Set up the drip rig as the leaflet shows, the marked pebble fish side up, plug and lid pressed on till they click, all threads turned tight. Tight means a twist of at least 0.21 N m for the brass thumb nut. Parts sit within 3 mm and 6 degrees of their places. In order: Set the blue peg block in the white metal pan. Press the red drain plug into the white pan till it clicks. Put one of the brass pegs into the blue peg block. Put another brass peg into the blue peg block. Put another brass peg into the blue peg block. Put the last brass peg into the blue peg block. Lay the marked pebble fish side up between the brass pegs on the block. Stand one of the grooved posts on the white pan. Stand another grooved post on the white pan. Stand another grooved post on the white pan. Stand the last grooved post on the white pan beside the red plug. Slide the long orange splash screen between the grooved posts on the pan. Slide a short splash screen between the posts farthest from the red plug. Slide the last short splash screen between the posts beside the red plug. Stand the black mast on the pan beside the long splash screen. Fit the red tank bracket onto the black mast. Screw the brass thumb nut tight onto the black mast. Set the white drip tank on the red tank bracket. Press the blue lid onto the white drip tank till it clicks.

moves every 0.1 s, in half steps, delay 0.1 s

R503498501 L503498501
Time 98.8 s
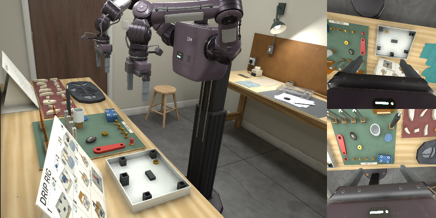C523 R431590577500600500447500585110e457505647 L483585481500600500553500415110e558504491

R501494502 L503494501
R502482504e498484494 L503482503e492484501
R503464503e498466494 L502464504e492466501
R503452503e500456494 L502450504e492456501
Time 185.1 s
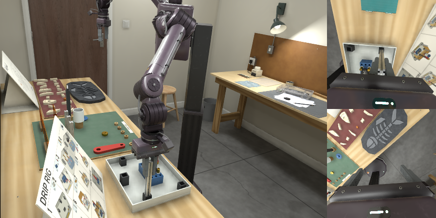C523 R410569678500600500511500599110e474485717 L500634428500600500413500451016e518521491

hold
L503500501
L503498501
hold
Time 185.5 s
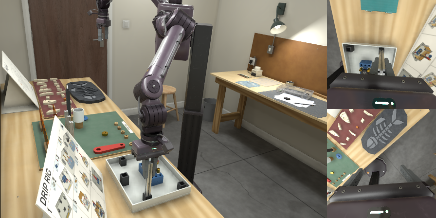C523 R410569678500600500511500599110e474485717 L500635428500600500413500451016e518522491

hold
L503512501
L503524501
L501524502
L501518502500500500514
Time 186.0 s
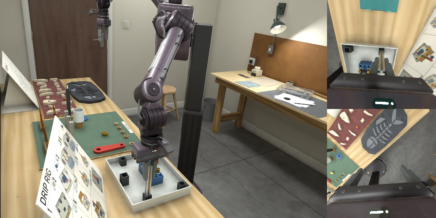C523 R410569678500600500511500599110e474485717 L500639428500600500413500451016e516524490

hold
hold
hold
hold
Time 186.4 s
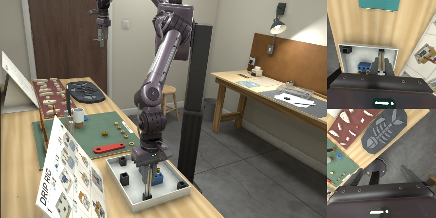C523 R410569678500600500511500599110e474485717 L500641428500600500413500451021e515525490

L503498503
hold
hold
hold
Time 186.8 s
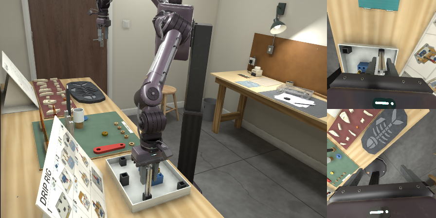C523 R410569678500600500511500599110e474485717 L500641428500600500413500451030e515525490

hold
hold
L503478503
L502454504e521484504
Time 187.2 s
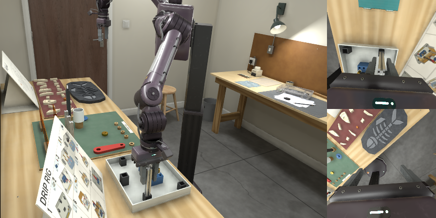C523 R410569678500600500511500599110e474485717 L500640428500600500413500451030e516524490

L500436504e526474506
L490430513
L471436529
L447450549
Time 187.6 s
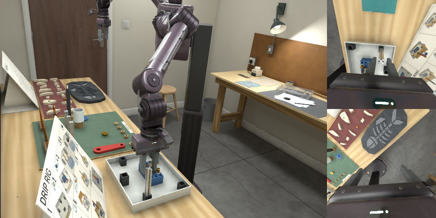C523 R410569678500600500511500599110e474485717 L498627430500600500413500451030e523516492

L431466564
L421478570
L418488574
L420492573
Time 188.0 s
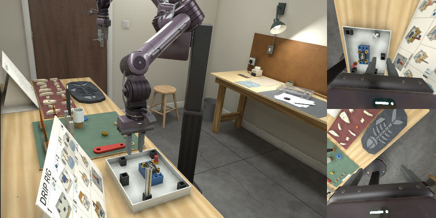C523 R410569679500600500511500599110e474485717 L482620443500600500413500451030e525513494

L420494573
L419494575
L419494575e472522490
L418494574e465528489
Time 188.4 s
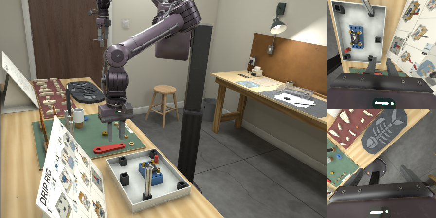C523 R410569678500600500511500599110e474485717 L464619459500600500413500451030e521515492

L418494574500502500500
L420494573
L420492573
L418492574
